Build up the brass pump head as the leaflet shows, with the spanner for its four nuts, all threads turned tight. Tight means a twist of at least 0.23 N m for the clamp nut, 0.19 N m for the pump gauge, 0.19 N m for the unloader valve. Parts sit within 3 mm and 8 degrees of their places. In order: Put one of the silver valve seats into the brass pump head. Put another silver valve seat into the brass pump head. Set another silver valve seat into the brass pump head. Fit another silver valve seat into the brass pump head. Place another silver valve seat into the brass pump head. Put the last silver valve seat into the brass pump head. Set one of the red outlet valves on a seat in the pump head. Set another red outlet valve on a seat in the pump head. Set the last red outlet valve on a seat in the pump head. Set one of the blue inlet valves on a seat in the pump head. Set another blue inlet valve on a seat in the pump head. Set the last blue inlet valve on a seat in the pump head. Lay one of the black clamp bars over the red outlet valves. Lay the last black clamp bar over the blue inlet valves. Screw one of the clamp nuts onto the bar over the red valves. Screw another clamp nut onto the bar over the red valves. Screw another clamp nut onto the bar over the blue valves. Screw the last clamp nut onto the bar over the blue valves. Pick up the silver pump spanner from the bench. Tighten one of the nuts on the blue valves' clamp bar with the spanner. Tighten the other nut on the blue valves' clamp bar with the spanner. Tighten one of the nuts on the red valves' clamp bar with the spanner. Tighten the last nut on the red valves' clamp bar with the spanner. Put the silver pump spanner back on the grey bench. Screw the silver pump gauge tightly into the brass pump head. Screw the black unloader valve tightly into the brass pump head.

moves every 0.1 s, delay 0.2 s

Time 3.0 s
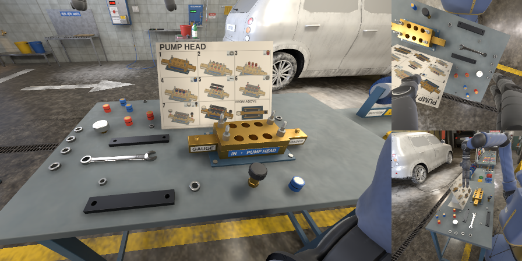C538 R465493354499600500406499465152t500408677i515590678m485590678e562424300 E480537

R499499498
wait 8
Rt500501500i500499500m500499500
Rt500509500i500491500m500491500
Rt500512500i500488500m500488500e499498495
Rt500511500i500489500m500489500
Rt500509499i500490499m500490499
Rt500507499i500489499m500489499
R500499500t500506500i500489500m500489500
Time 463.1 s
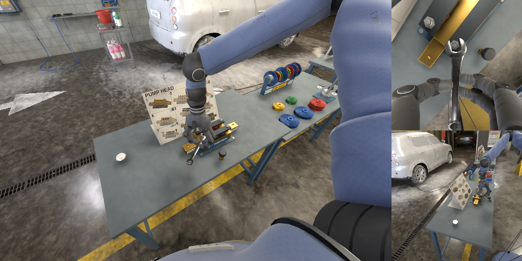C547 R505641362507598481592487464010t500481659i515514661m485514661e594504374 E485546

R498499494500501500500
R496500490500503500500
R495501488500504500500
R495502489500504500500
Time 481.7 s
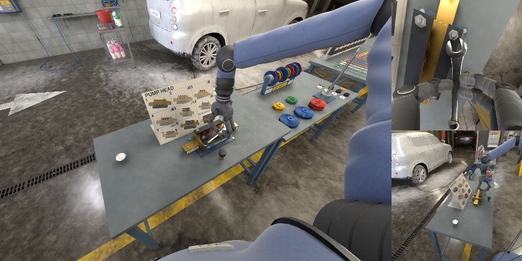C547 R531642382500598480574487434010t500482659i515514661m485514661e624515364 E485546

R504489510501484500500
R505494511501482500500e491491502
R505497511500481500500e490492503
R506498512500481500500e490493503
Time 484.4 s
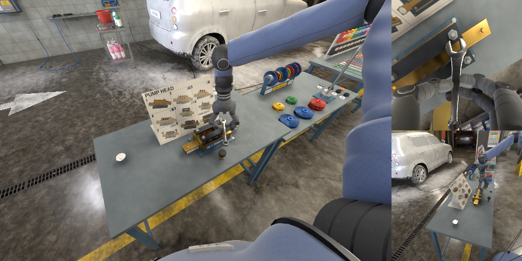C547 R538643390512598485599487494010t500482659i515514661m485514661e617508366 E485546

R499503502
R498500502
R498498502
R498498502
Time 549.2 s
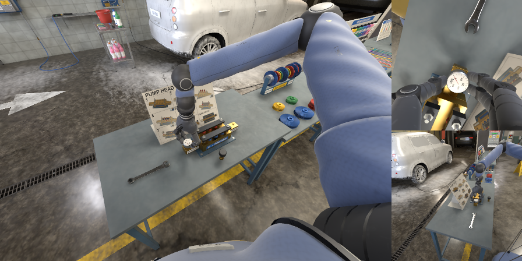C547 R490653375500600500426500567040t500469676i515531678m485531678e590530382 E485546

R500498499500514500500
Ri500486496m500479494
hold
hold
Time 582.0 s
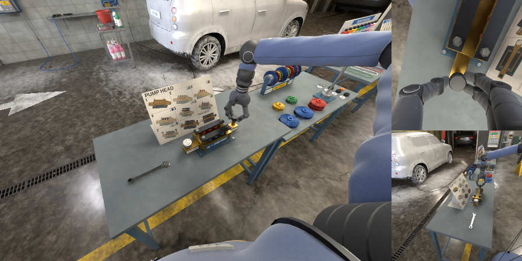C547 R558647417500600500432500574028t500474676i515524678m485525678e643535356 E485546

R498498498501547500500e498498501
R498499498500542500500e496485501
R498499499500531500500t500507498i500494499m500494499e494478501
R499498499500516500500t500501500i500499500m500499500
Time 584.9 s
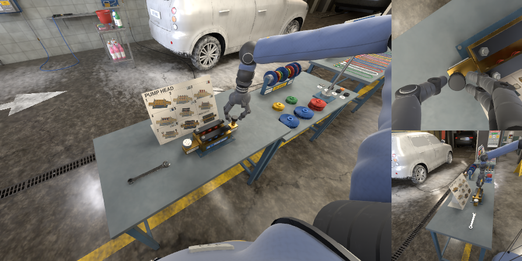C547 R558647417500600500400500495041t500468676i515531678m485531678e639523356 E485546

R499498500500450500500
R499498500501450499500e496493501
R498498499501450500500
R498498499500450500500e495491501
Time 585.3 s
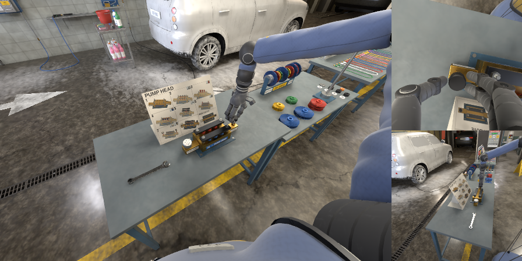C547 R558647418500600500429500430041t500468676i515531678m485531678e638520356 E485546

R499498499500450500500
R499498499500450499500
R499498499500450499500e494492502
R498498499500450500500
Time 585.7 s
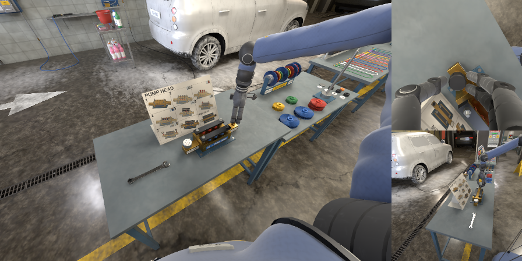C547 R558647418500600500493500400041t500468676i515531678m485531678e636516356 E485546

R498498498500449500500e494490501
R499499497500448500500
R499498498500448500500e493490501
R499499498500448500500
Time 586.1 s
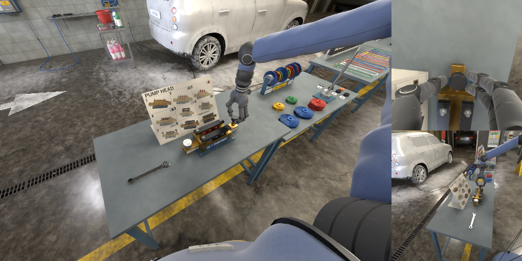C547 R557647418500600500561500421041t500468676i515531678m485531678e634512357 E485546

R499498499500448500500e492490501
R499498498500448500500
R499498497500448500500e492489501
R499498497500448500500i500498500m500499500
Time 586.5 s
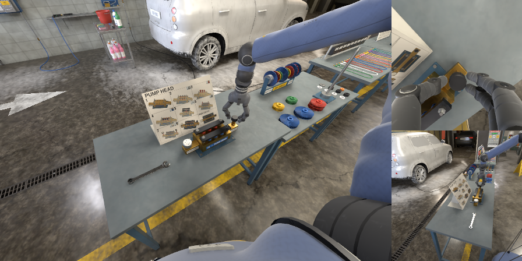C547 R557647418500600500599500483041t500468676i515531678m485531678e631507357 E485546

R499498498500452500500t500504501i500494500m500494500e499500501
R500499498500458500500e509518501
R500499499500472500500t500505500i500494500m500494500e513524501
R500499499500487500500t500506500i500494500m500499500
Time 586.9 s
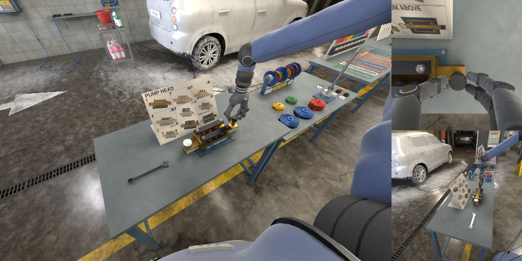C547 R557647417500600500585500553039t500468676i515529678m485530678e629503357 E485546

Rt500506500i500499500
Rt500505499i500497499m500496499
R498498499500509500500t500509496i500493497m500491497e507515501
R499499499500523500500t500514494i500487495m500486496e516534501
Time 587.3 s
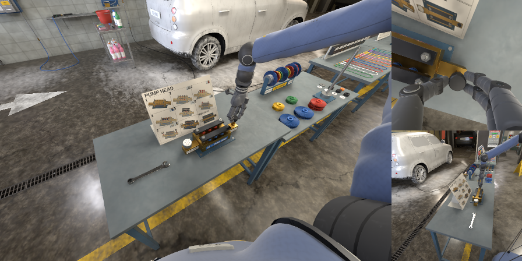C547 R557647417500600500568500573030t500473678i515525679m485526679e632508356 E485546

R500499499500537500500e517535500
R500498499500545500500t500514495i500487496m500485496
R499498499501549500500i500488497
R499498499501550500500m500487496
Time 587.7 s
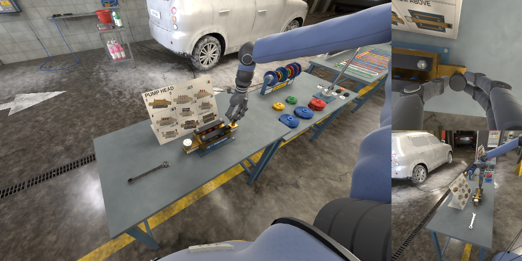C547 R557647417500600500586500551028t500474676i515524678m485525678e636517356 E485546

R499498499500550500500e503510501
R500498499500550500500
R500498499500550500500
R500498499500549500500e503509500
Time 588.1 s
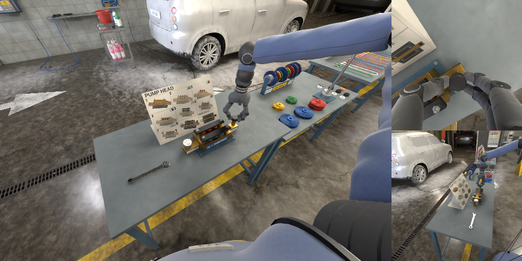C547 R557647417500600500598500483027t500474676i515524678m485525678e638522356 E485546

R500498498500548500500e501504500
R499498498500547500500e500500500
R499498498500548500500
R500498498500549500500e502506500
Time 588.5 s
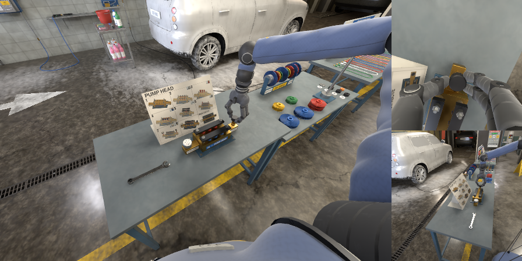C547 R557647418500600500564500423027t500474676i515523678m485525678e639525356 E485546

R500498498501550500500
R499498498501550500500
R499498498500550500500e503508500
R499498498500550500500
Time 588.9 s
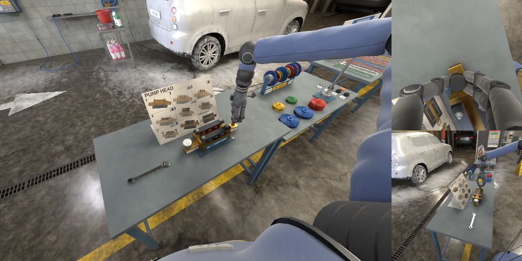C547 R558647418500600500499500400027t500474676i515523678m485525678e640526356 E485546

R499498498500550500500
R499498498500550500500e504508499
R499498498500550500500
R499498498501550500500
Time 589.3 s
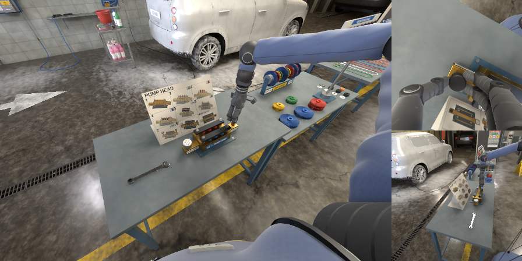C547 R558647417500600500433500425027t500474676i515523678m485524678e641530356 E485546

R499498498501550500500e503507499
R499498498500550500500
R498498499500550500500
R498498499500550500500e502506500
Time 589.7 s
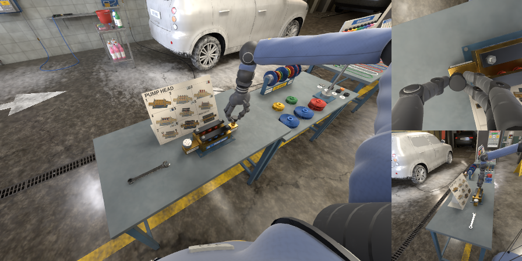C547 R558647417500600501401500488027t500474676i515523678m485524678e642532356 E485546

R498498498501550500500
R498498499501550500500
R499498499500550501500e501507500
R499498499500550501500
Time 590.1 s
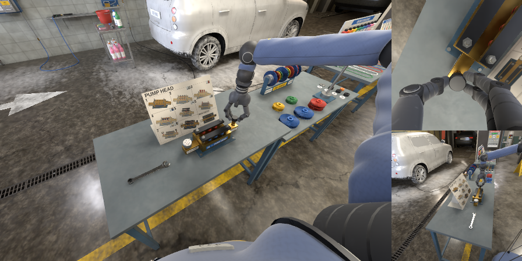C547 R558647417501600500417500556027t500474676i515523678m485524678e642534356 E485546

R498498499500550500500
R498498499500546500500e498497501
R498498499501541500500t500514495i500490496e494479501
R499497499501528500500t500507498i500495498m500494498e495479500
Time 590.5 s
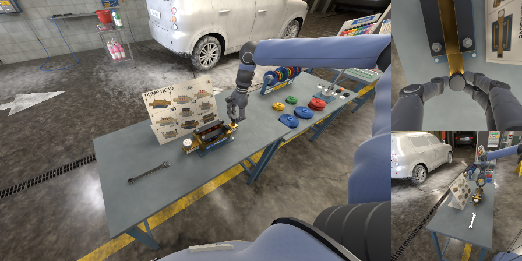C547 R558647417500600500475500597027t500474676i515523678m485524678e643537356 E485546

R499497499500513500500t500499500i500501500m500501500
Rt500498500i500502500m500502500
Rt500497500i500503500m500503500
Rt500497500i500504500m500503500
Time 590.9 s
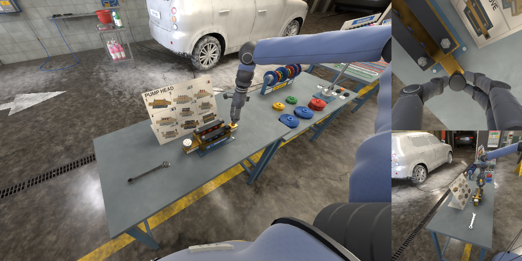C547 R557647417500600500516500599029t500473677i515524678m485525678e641530356 E485546

Rt500495500i500506500m500505500
Rt500497500
Rm500502500
hold
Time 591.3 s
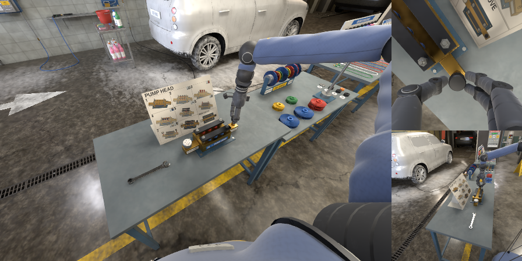C547 R557647417500600500516500599037t500469677i515528678m485529678e641530356 E485546

hold
hold
R500499498500487500500
R500499498500472500500e499496500
R500498498500460500500
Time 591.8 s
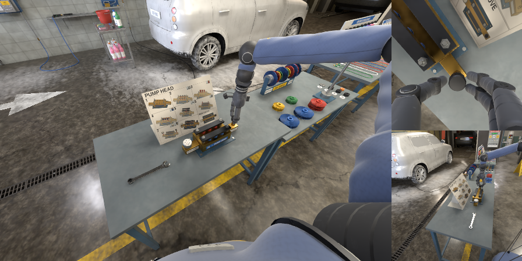C547 R557647417500600500514500599041t500467677i515531678m485531678e641530356 E485546

R500498498500454500500
R500499498500451500500e499496500
R500499499500450500500
R500498499500450500500
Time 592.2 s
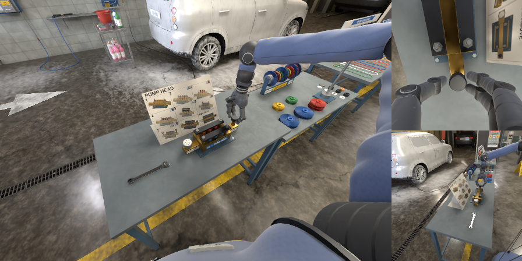C547 R558647417500600500457500590041t500467677i515531678m485531678e641529356 E485546

R500498499500451500500e498494500
R500498500501451500500
R499498500501451499500
R500499499500450499500e497494501
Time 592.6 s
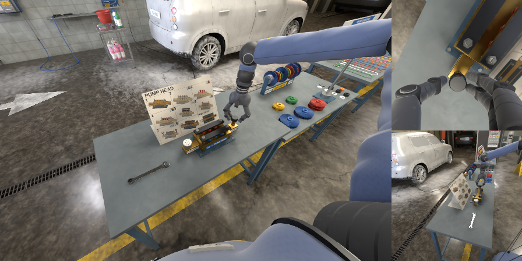C547 R558647417500600500408500540041t500467677i515531678m485531678e640526356 E485546

R500499499500450500500
R499498500500451500500e496493501
R499499500500451500500
R499498500500450499500e495493502
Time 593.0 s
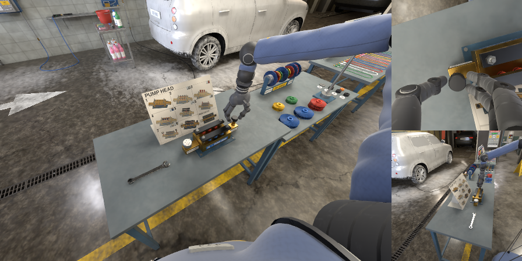C547 R558647417500600500405500470041t500467677i515531678m485531678e639523356 E485546

R499499499500452499500t500505500i500494500m500494500
R498498499500458500500e501506501
R499498499500467500500t500505500m500494500
R500499499500482500500t500501500i500494500m500494500
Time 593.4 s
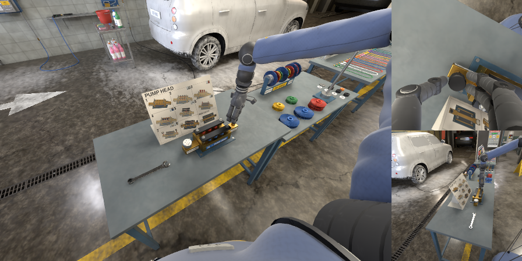C547 R558647417500600500446500416037t500469677i515529678m485529678e637519356 E485546

Ri500494500m500499500
Rt500502499i500498499m500498499
R499498499500504500500t500512496i500493497m500492497
R500499499500515500500t500518494i500489496m500487496
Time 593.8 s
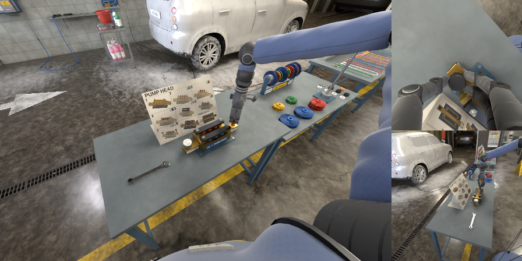C547 R558647417500600500466500406031t500471677i515524679m485525679e638521357 E485546

R500498498501528500500
R500498498501539500500i500488496
R500498498500546500500t500518494i500487496m500486496e503509500
R500498498500550500500t500520493i500485495m500484495
